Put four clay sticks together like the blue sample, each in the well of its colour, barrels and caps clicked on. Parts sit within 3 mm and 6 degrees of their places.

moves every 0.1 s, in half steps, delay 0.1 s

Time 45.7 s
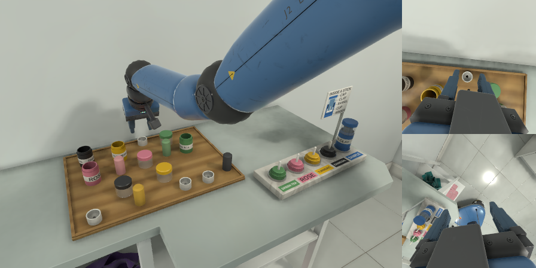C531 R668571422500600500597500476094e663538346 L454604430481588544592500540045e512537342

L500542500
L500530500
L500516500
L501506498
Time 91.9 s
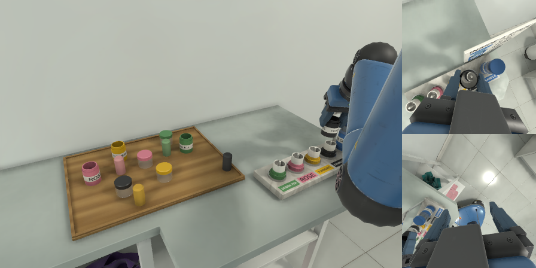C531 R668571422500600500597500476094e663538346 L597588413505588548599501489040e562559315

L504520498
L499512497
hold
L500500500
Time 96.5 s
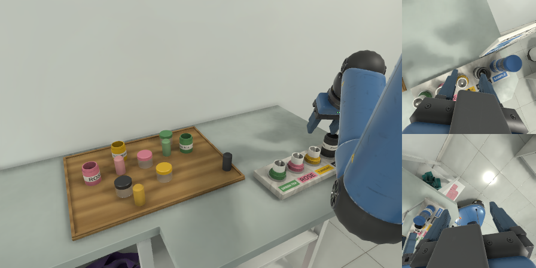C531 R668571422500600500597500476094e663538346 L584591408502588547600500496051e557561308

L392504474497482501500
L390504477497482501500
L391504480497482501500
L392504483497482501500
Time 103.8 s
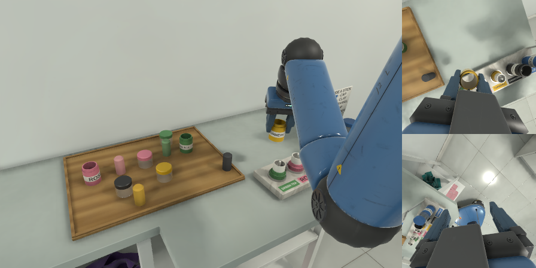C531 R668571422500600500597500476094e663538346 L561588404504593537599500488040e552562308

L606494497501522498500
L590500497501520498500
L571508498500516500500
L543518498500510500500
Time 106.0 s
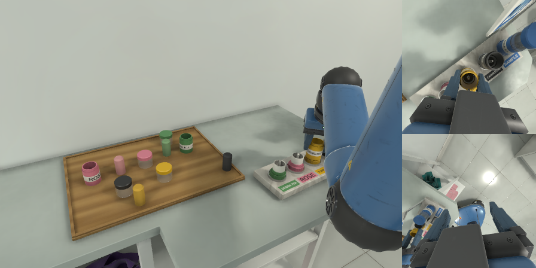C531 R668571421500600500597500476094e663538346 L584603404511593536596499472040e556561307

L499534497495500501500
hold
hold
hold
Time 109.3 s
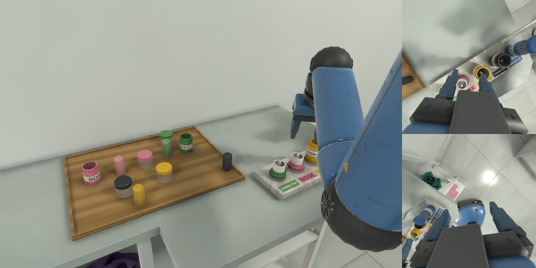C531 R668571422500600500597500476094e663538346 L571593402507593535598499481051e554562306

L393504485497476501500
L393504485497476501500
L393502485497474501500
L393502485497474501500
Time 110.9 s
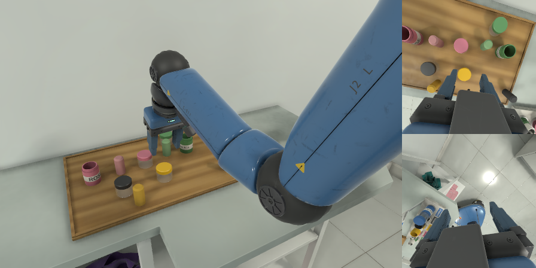C531 R668571422500600500597500476094e663538346 L476596390486596524585499553055e532558314

L394502484498476499500
L395502485497476501500
L397502486497476501500
L404502485498478499500
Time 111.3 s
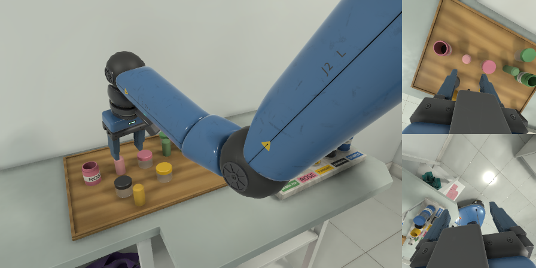C531 R668571422500600500597500476094e663538346 L449596386482597519571500570055e516550322

L419502487498480499500
L436506490500484500500
L455510494500490500500
L473514495500494500500
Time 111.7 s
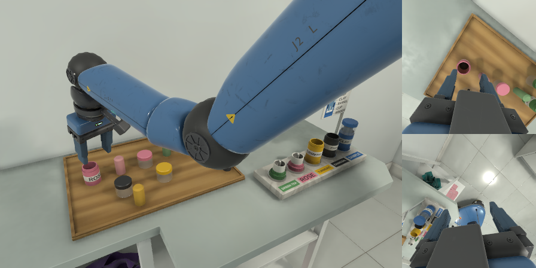C531 R668571422500600500597500476094e663538346 L434597384481597516562500578055e508545325

L488512497
L496508500
hold
hold
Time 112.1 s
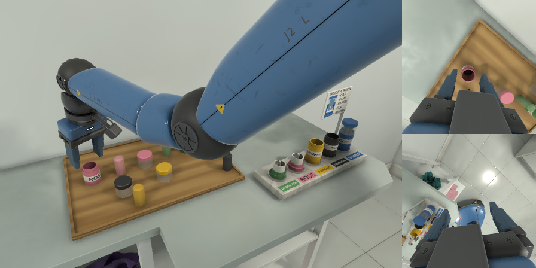C531 R668571422500600500597500476094e663538346 L430600383481597515560500580055e505542326

hold
L502512501
L500524500
L500538500
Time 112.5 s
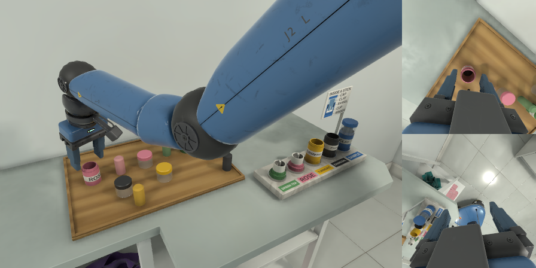C531 R668571422500600500597500476094e663538346 L430602384480597515560500580055e505542326

L500546500
L500536500
L500518500
L501506498
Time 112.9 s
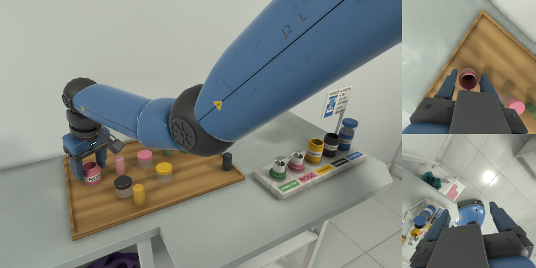C531 R668571422500600500597500476094e663538346 L430610384481597515560500580055e504541326

hold
hold
L500500500500498500482
hold
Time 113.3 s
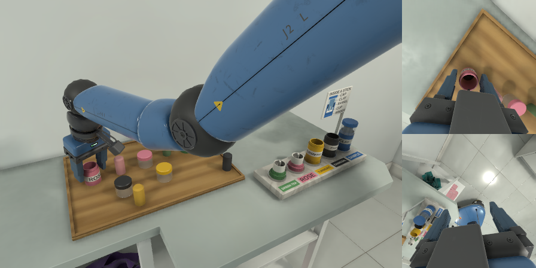C531 R668571422500600500597500476094e663538346 L430611383480597515559500580055e504541326

hold
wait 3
L500498500500500500495
hold
hold
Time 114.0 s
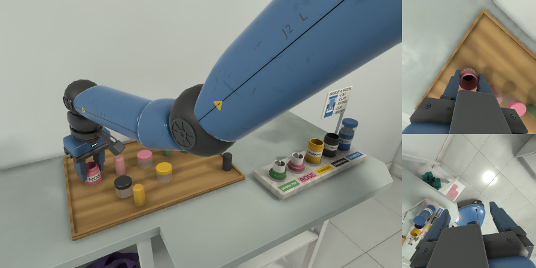C531 R668571422500600500597500476094e663538346 L430611384480597515559500581040e504541327

L500490500
L501476498
L507456500500502500500
L518442501500506500500
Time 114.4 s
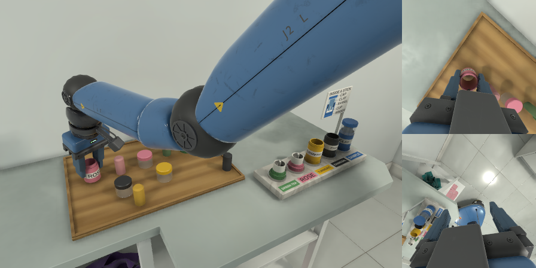C531 R668571422500600500597500476094e663538346 L430606384480597515560500580040e505543326

L542438504500512500500
L566446506500516500500
L585464509498520499500
L599480510498524499500
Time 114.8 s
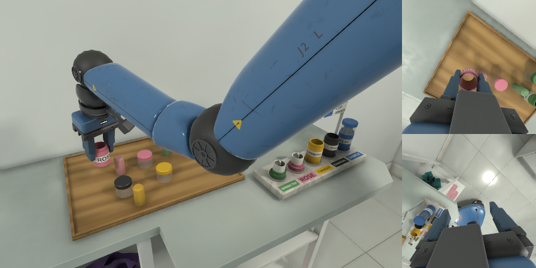C531 R668571422500600500597500476094e663538346 L441595385481597517567500574040e511547324

L606490509500528500500
L611494509500530500500
L612496510498528499500
L612496510499528497500
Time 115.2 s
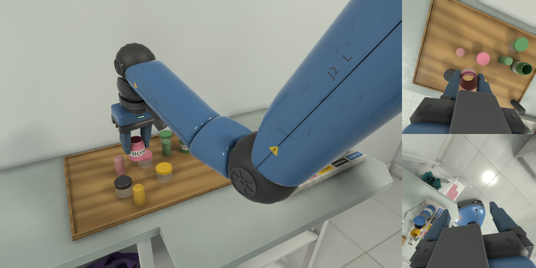C531 R668571422500600500597500476094e663538346 L464592387485597520581501559040e524555319

L612494510501530498500
L614494511500530500500
L614496511500528500500
L612496510499528497500
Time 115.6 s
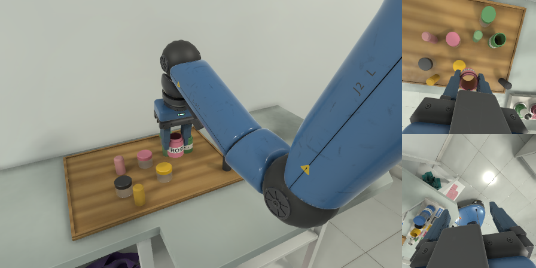C531 R668571422500600500597500476094e663538346 L489591389489597523592501540040e535559313

L612494510499528497500
L613494509501528498500
L612494510500530500500
L612494510500530500500
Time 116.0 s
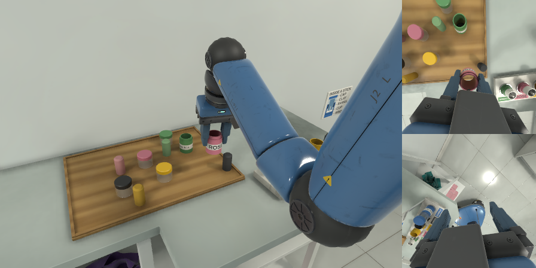C531 R668571422500600500597500476094e663538346 L517590391495597524599501517040e545562307

L612496510501528498500
L612496510499528497500
L612494510499528497500
L612494510501528498500
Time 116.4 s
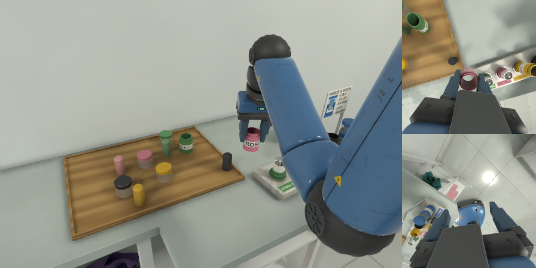C531 R668571422500600500597500476094e663538346 L538589393500597524600500498040e548562305

L609494508500528500500
L604494508500526500500
L588502508501522498500
L568510507499518497500
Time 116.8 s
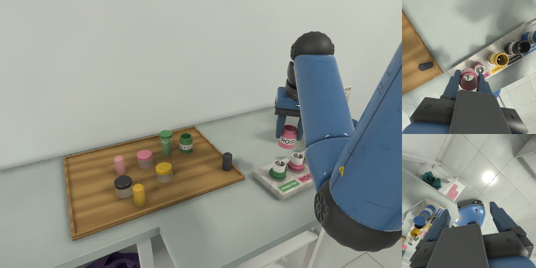C531 R668571422500600500597500476094e663538346 L563588395505597524597501477040e553562307

L539520505
L517524503500504500500
L504520500
L501510498
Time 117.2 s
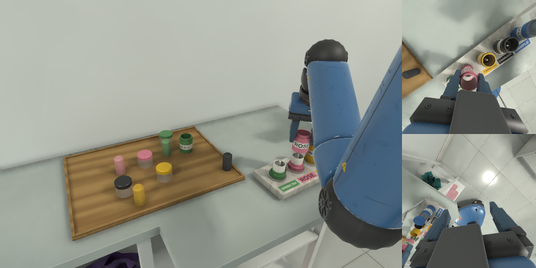C531 R668571422500600500597500476094e663538346 L569592395507597523596500472040e554562307

L499504497
L500502500
hold
hold
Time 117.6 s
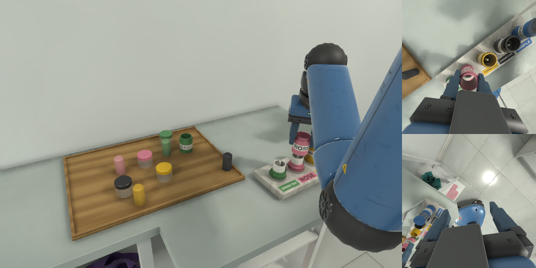C531 R668571422500600500597500476094e663538346 L569593395507597523596500472040e554562307

L498504499501500498490
L499510497
L499518497
L500526500
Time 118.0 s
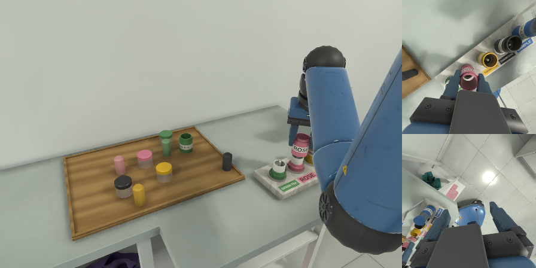C531 R668571422500600500597500476094e663538346 L569595395507597524596500472040e553562306

L500528500
L500528500
L500528500
L499528497
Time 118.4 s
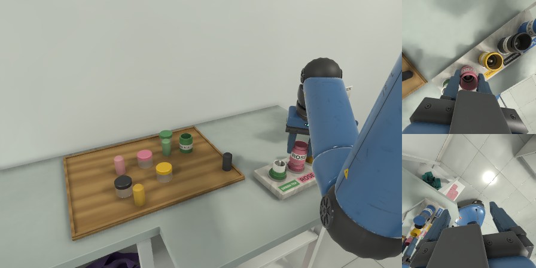C531 R668571422500600500597500476094e663538346 L569601395507597524596500472040e553562304

L499528497497500501500
L499536497
L499536497
hold
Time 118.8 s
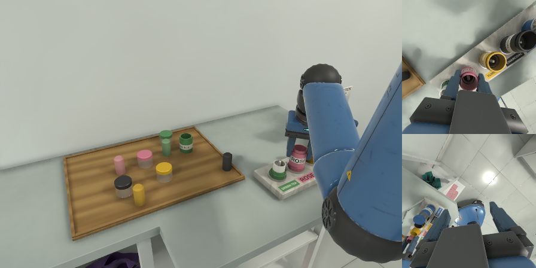C531 R668571421500600501597500476094e663538346 L569604395507597525596500472040e553562304

L499528497
hold
hold
L499516497498500499500
L499504497500500500500
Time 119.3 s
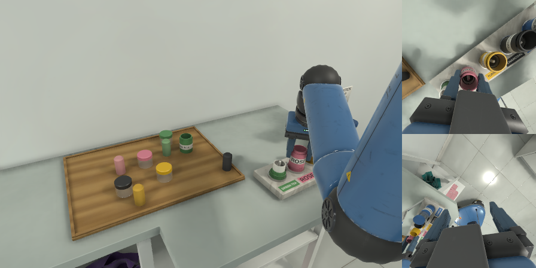C531 R668571421500600500597500476094e663538346 L569604395507597525596500472040e553562303

L500498500
L500492500
hold
L501492498
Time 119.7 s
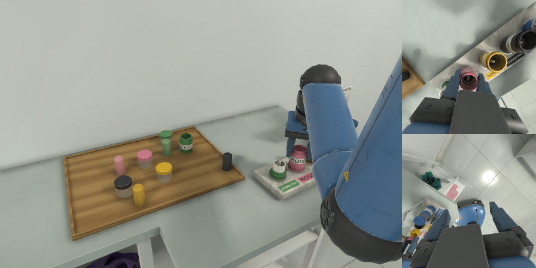C531 R668571422500600500597500476094e663538346 L569603395507597524596500472040e553563303

hold
hold
hold
L500506500
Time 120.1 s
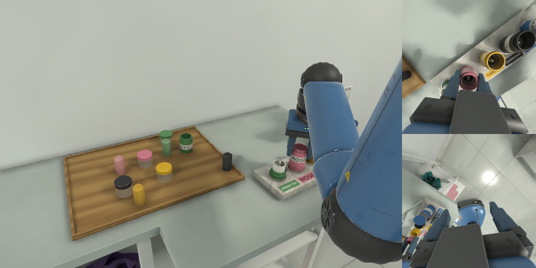C531 R668571422500600500597500476094e663538346 L569602395507597525596500472040e553562303

L498510499501500498511
hold
hold
hold
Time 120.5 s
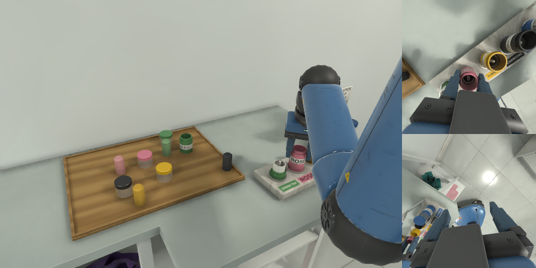C531 R668571422500600500597500476094e663538346 L569603395508596525596499472051e553562303

hold
hold
L500492500
L500478500
L497460501
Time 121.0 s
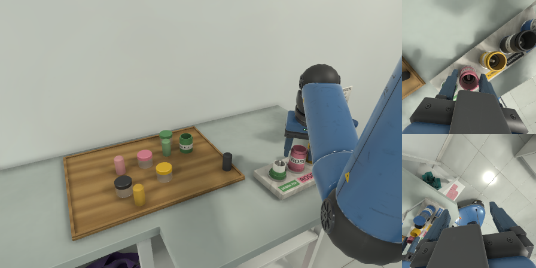C531 R668571422500600500597500476094e663538346 L569602395508597525596499472051e553562303

L494448503
L480452507500494500500
L461466512499490502500
L439486520499484502500
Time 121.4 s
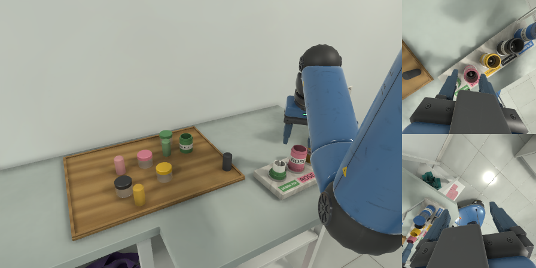C531 R668571422500600500597500476094e663538346 L564592397506597525597500475051e553562307

L423500529500480500504
L410506531500478500500
L400506532500476500500
L396506534500474500500
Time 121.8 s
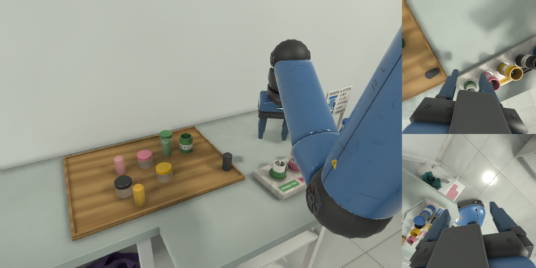C531 R668571422500600500597500476094e663538346 L548592402503597526599500489051e550561311

L399508533499474502500
L399508533499474502500
L399506533499472502500
L399506533500472500500
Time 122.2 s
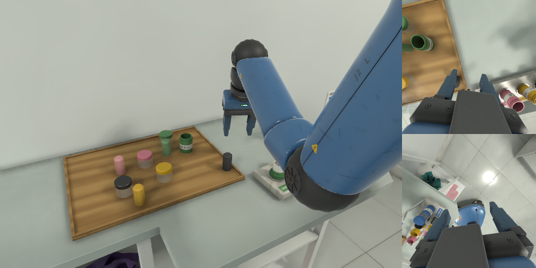C531 R668571422500600500597500476094e663538346 L523594411497597525599500512055e543558321

L399506533502474501500
L403506531501476503500
L408506530499476502500
L422508526500480500500
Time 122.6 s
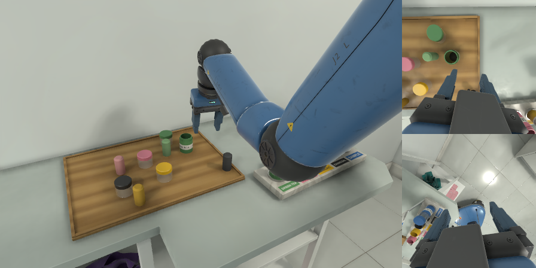C531 R668571422500600500597500476094e663538346 L501596418493597523595500531055e535552331

L439510520500484500500
L460514513502490501500
L477514507502494501500
L489512503
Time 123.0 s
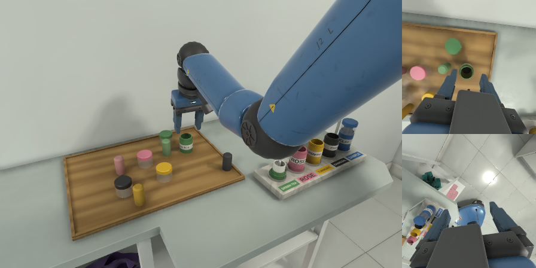C531 R668571422500600500597500476094e663538346 L491599422491597523592499539055e530548336

L496508500
hold
hold
hold
L502510501
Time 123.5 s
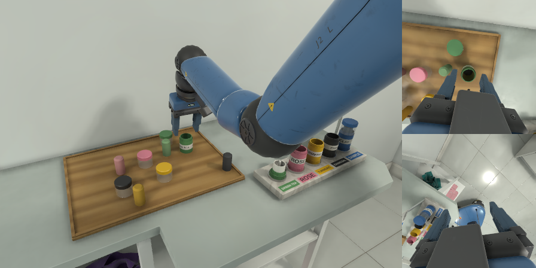C531 R668571422500600500597500476094e663538346 L490600422490597523592500539055e530548336

L500524500
L500538500
L500546500
L500536500
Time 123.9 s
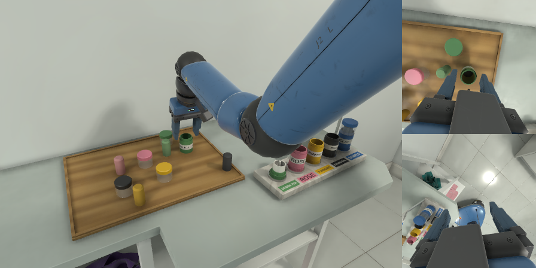C531 R668571422500600500597500476094e663538346 L491605422490597523592500539055e530548336

L500520500
hold
hold
L501498498500498500481
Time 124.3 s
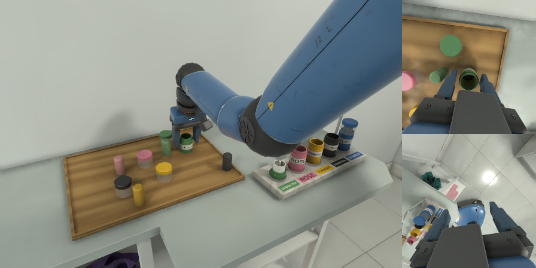C531 R668571422500600500597500476094e663538346 L491611422491597523592500539055e530548336

hold
L500500500
hold
hold
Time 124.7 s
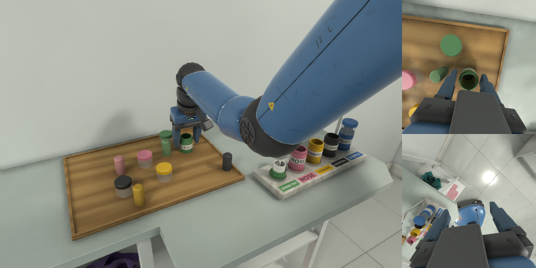C531 R668571422500600500597500476094e663538346 L491611422490597523592500540051e530548336

hold
hold
L498498499500500500495
hold
hold
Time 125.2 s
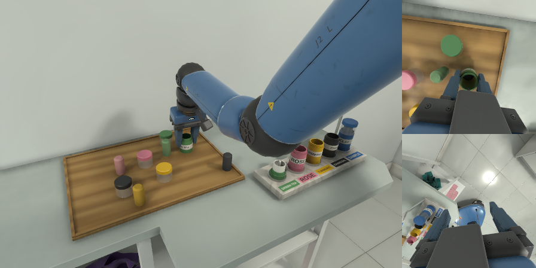C531 R668571422500600500597500476094e663538346 L490611422490597523592500540040e530548336

hold
L501490498
L503478499
L505458499500502500500
L511444493500504500500
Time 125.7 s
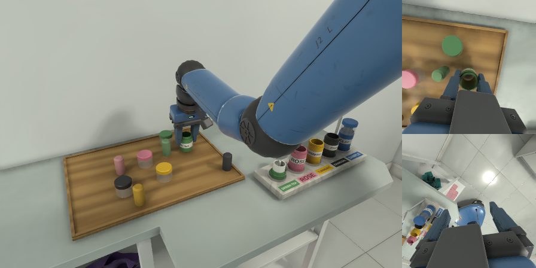C531 R668571422500600500597500476094e663538346 L491608422490597523592500540040e530548336

L531440483500510500500
L551446472498516499500
L569462462497522501500
L582476455500526500500
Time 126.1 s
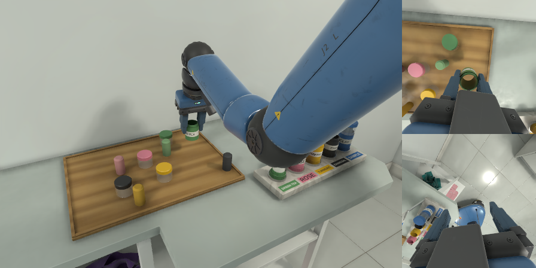C531 R668571422500600500597500476094e663538346 L499595417492597524595500531040e535553330

L591484449500528500500
L595488449498530499500
L596488447498530499500
L596488447500530500500
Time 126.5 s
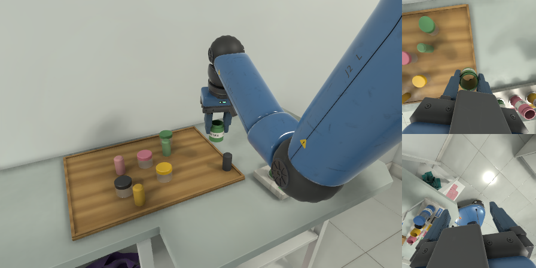C531 R668571422500600500597500476094e663538346 L516592408496597525599500513040e541558320

L596488447500530500500
L596488447498530499500
L592488450499530497500
L586490453499528497500
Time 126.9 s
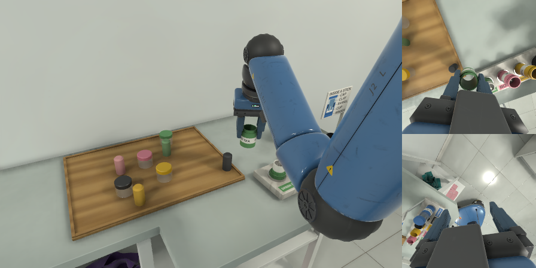C531 R668571422500600500597500476094e663538346 L537589396501597525600501491040e548561308

L573498459498524499500
L558508469500518500500
L533520483501510498500
L516524493
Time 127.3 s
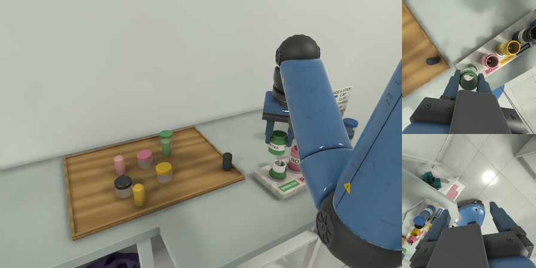C531 R668571422500600500597500476094e663538346 L552588387506597524596501473040e551563300

L504520498500502500500
L500512500
hold
hold
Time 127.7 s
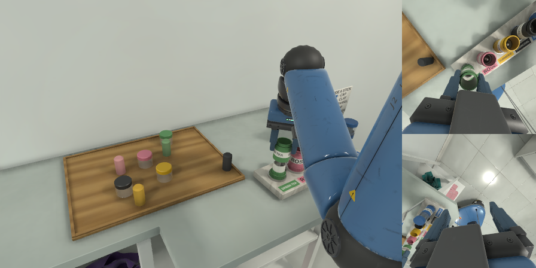C531 R668571422500600500597500476094e663538346 L554593387507597524596500471040e551563297

hold
L498504499500500500490
L498512499
L499520497
L499524497
